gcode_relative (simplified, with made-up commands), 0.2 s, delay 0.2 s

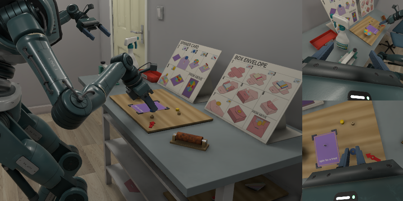R 460 -181 54, 55 7 -83, 13 -99 0, 19. L 367 394 242, 55 -64 -54, -77 -64 -3, 110. Base. Camera 126 -1199 456, 29 90 -33, 95 -30 1

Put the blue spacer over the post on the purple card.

T1 G91 G1 X9.4 Y31.1 Z0.7 A0.0 B0.0 C0.0 S14.3
